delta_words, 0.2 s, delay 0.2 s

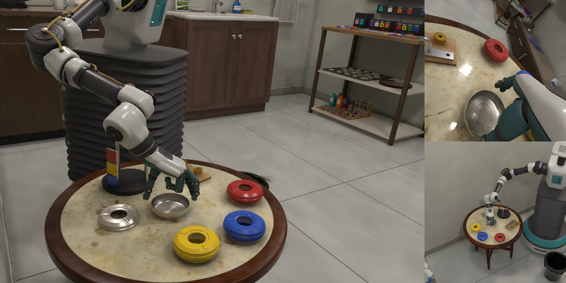R -74 480 804, 2 100 0, 99 -2 15, 96, tips 15 -12 123, 24 106 124, 6 106 126, -10 40 62, -21 39 58. Base. Camera 1030, 2 38 93, 100 -6 0

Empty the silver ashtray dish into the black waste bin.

R up 5 ccw 18t500500500i500500500m500500500r500500503l500500501 B500500500
